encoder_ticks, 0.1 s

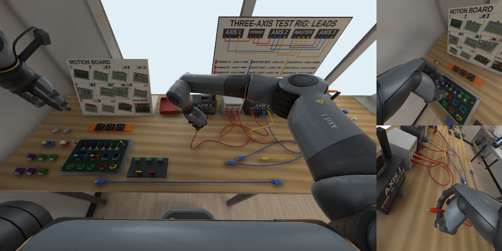R joints 85 31 -86 77 -98 101 -4, 527 -35 59, 21 13 -97, -34 -92 -20, 0, tips 17 35 107, 25 55 109, 6 45 63, -14 43 56. L joints 117 121 -101 117 -95 94 -98, 422 401 283, -2 -25 -97, -41 -88 23, 20, tips 16 -28 124, 25 -65 124, 6 -65 124, -13 -41 66. Torso joints 646. Base. Camera 127 1 555, 62 0 -78, 1 -100 0
3013,2400,1070,2920,933,3197,2000,0,17,35,107,25,55,109,6,45,63,-14,43,56,3383,3425,895,3380,972,3115,936,20,16,-28,124,25,-65,124,6,-65,124,-13,-41,66,646,0,0,2048

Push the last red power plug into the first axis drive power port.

3007,2402,1069,2916,932,3191,2006,0,19,42,104,24,48,105,6,45,63,-13,42,57,3383,3425,894,3380,972,3114,936,20,16,-28,124,25,-65,124,6,-65,124,-13,-41,66,646,0,0,2048
